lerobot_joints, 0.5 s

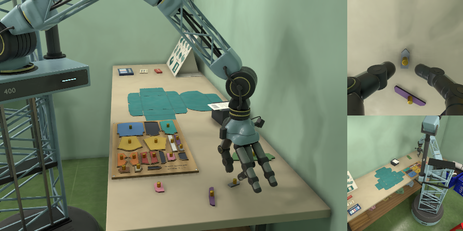R joints -28 58 2 78 -3 43 42, 753 389 44, 0 0 -100, 98 -19 0, 30, tips 0 -28 175, 30 125 157, 0 26 178, -30 125 157. Torso joints 551. Base. Camera 1325 -372 582, -70 62 -36, 66 75 0
{"j1.pos": -28.2, "j2.pos": 58.4, "j3.pos": 1.9, "j4.pos": 78.4, "j5.pos": -2.7, "j6.pos": 43.2, "j7.pos": 42.0, "grip.pos": 20, "thumb_x.pos": 0.0, "thumb_y.pos": -27.6, "thumb_z.pos": 175.4, "index_x.pos": 30.3, "index_y.pos": 124.7, "index_z.pos": 156.9, "middle_x.pos": 0.0, "middle_y.pos": 25.7, "middle_z.pos": 177.6, "ring_x.pos": -30.3, "ring_y.pos": 124.9, "ring_z.pos": 156.8, "t1.pos": 551.0, "forward.pos": 0.0, "left.pos": 0.0, "turn_left.pos": 0.0}

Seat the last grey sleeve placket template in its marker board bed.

{"j1.pos": -28.3, "j2.pos": 59.6, "j3.pos": 1.8, "j4.pos": 78.2, "j5.pos": -2.8, "j6.pos": 42.0, "j7.pos": 42.1, "grip.pos": 15, "thumb_x.pos": 0.0, "thumb_y.pos": -23.6, "thumb_z.pos": 175.4, "index_x.pos": 30.3, "index_y.pos": 124.8, "index_z.pos": 157.3, "middle_x.pos": 0.0, "middle_y.pos": 21.7, "middle_z.pos": 177.6, "ring_x.pos": -30.3, "ring_y.pos": 124.6, "ring_z.pos": 157.0, "t1.pos": 550.9, "forward.pos": 0.1, "left.pos": 0.0, "turn_left.pos": 0.0}
